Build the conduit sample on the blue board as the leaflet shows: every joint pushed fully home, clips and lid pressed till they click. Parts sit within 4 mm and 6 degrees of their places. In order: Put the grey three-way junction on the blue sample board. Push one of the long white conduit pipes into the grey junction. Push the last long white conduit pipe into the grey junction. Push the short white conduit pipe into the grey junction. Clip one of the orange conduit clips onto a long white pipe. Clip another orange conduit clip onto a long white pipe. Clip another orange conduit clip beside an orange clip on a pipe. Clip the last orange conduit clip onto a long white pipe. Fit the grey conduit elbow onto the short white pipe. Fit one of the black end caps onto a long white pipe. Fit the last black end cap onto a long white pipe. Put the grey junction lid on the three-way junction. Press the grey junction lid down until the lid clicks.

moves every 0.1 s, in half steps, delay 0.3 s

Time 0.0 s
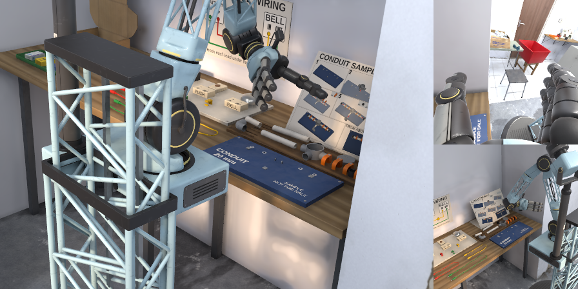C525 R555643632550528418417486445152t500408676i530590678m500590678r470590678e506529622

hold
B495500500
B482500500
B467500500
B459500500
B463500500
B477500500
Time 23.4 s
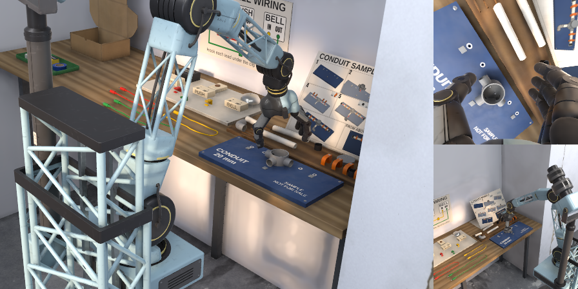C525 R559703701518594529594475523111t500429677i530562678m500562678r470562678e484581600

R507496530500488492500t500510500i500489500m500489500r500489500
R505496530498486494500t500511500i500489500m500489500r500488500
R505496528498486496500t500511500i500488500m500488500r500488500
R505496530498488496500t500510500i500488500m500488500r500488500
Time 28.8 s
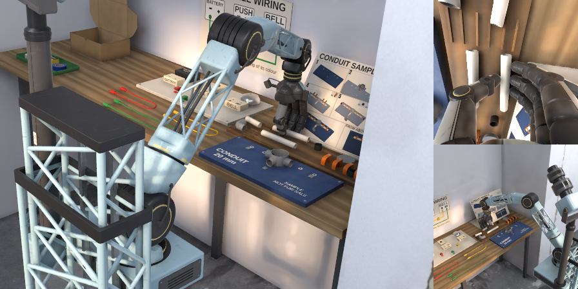C525 R567716743499600500561501579017t500478676i530518678m500519678r470519678e516612645

R498458498i500494498
R494442494502500498500
R478448480510502494500e487454444
R459464463518504490500e484434410
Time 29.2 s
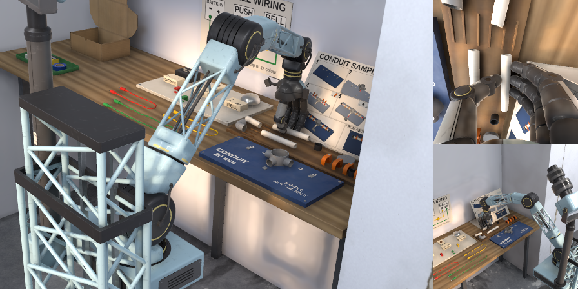C525 R567714743499600500561501579015t500480676i530517678m500518678r470519678e515612645

R447474449524504488500e472424389
R435484447526504487500e460426387
R431490445522504488500e450436397
R425496439510504496500
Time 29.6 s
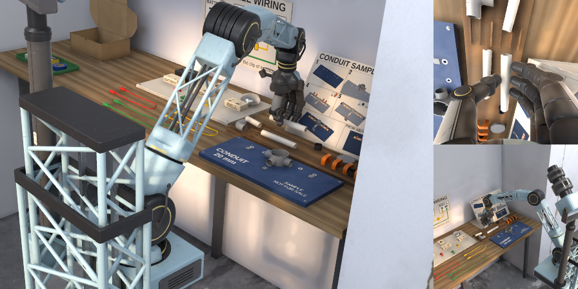C525 R562704738504600509562490578015t500480676i530517678m500518678r470519678e513603634

R421502436494506506500
R423508438478506516500
R431512445470504519500
R445526459472504519500
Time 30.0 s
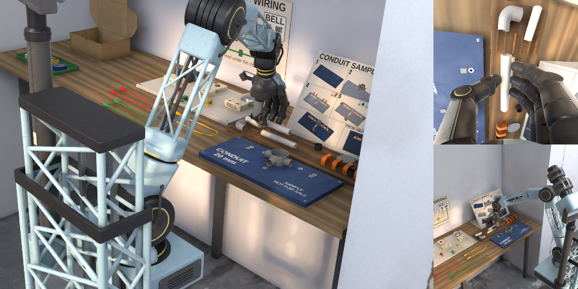C525 R547702726511597520564477574015t500480676i530517678m500518678r470519678e502589613

R459540471480502514500
R480548484488502508500
R494546494
R500528500498500502500
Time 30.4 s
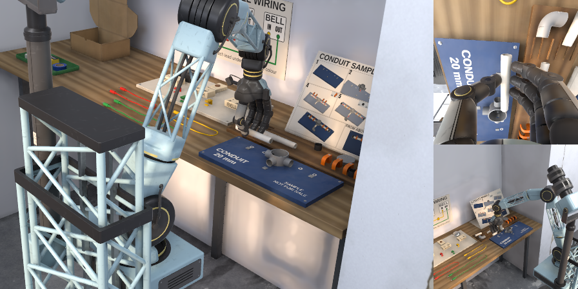C525 R533706715500600503568497574015t500480676i530517678m500518678r470519678e498588612

hold
R500498500
hold
hold
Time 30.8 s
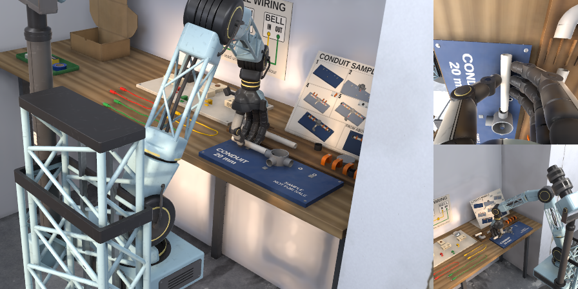C525 R531714713498600499568502573015t500480676i530517678m500518678r470519678e501590616

R500502498500502500500
R500504496
R504504494502502500500
R506500494
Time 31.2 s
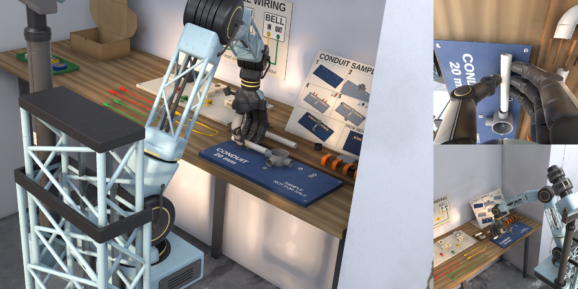C525 R531714713498600499568502573015t500480676i530517678m500518678r470519678e501590616

R508500492
R508500492
R508500492
R508500492
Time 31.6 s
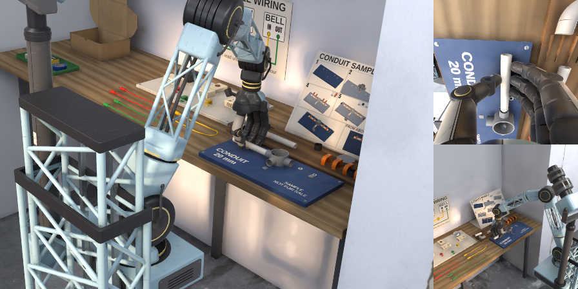C525 R532714712498600500569501573015t500480676i530517678m500518678r470519678e501589615

R508500492
R510500492
R508500492
R508500492
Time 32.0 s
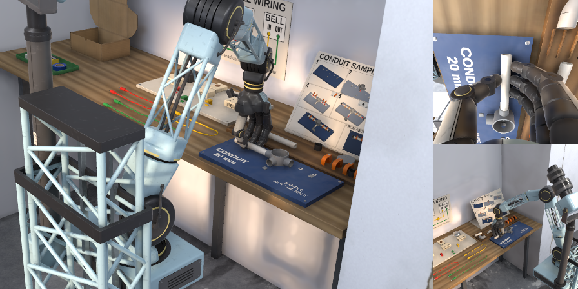C525 R534714711498600500569501573015t500480676i530517678m500518678r470518678e501589614

R508500492
R508500494
R506500494
R500500500
